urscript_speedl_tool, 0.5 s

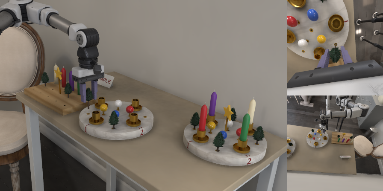R -181 477 1156, 1 100 0, -72 0 -69, 36. Base. Camera 575, 2 37 93, 100 -5 0

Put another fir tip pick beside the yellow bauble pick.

speedl(in_tool([-0.001, 0.003, 0.047, 0.00, 0.00, 0.00]), a=5)
rq_move(253)
set_base([0.000, 0.000, 0.000])
